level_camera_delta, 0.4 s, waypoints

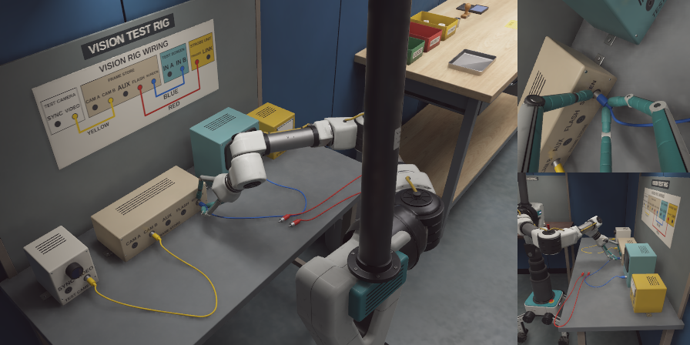R -186 960 1114, -50 74 44, 56 67 -49, 21, tips 0 -26 199, 7 10 198, -8 10 198. Base. Camera 1010, -1 60 80, 100 2 0

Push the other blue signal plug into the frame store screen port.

R503505497501500501497t500499500i482491493m518490493 B500500500
